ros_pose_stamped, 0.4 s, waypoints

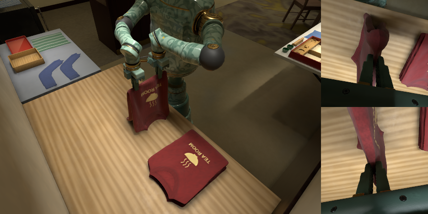R 442 157 326, 1 0 -100, 1 100 0, 7. L 290 156 325, -1 0 -100, 1 100 0, 7. Base. Camera 810 786 949, -44 -52 -73, -77 64 0
right_pose: {position: {x: 0.4421, y: 0.1567, z: 0.3262}, orientation: {x: 0.007, y: 1.000, z: 0.000, w: 0.004}}
right_gripper: {position: 0.0074}
left_pose: {position: {x: 0.2899, y: 0.1560, z: 0.3249}, orientation: {x: -0.007, y: -1.000, z: 0.001, w: 0.005}}
left_gripper: {position: 0.0075}
base: {forward: 0.0000, left: 0.0000, turn_left: 0.000}

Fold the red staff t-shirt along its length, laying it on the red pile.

right_pose: {position: {x: 0.4422, y: 0.1561, z: 0.3561}, orientation: {x: 0.006, y: 1.000, z: -0.002, w: 0.004}}
right_gripper: {position: 0.0063}
left_pose: {position: {x: 0.2900, y: 0.1557, z: 0.3564}, orientation: {x: -0.007, y: -1.000, z: 0.000, w: 0.004}}
left_gripper: {position: 0.0064}
base: {forward: -0.0001, left: 0.0000, turn_left: 0.000}
